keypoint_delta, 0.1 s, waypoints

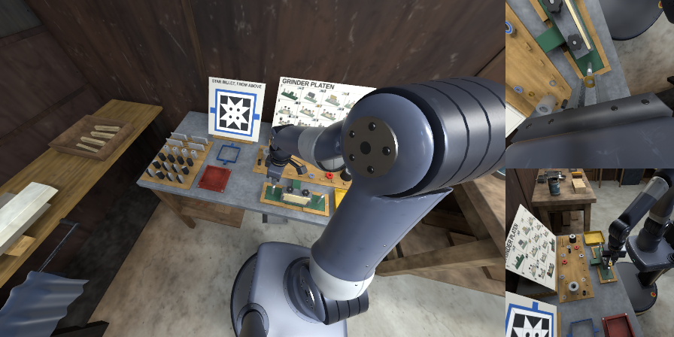R 90 564 358, 0 100 0, -40 0 -92, 20. Base. Camera 703, 0 81 59, 100 0 0

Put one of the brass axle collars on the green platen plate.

R499500501500500493504500504
